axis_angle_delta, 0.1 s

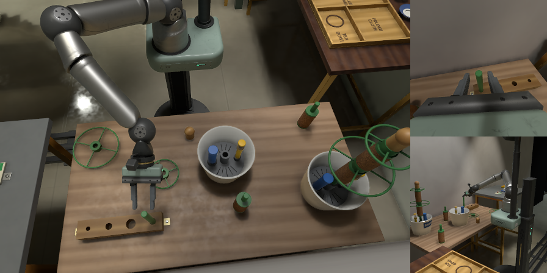R 716 -110 212, 82 -9 -56, -11 -99 0, 41. Camera 891 48 980, -45 6 -89, 10 99 1

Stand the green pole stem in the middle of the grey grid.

position: 1.5 -0.1 -1.9; rotation: -0.66 -0.54 0.52 0.1; gripper: 3.5
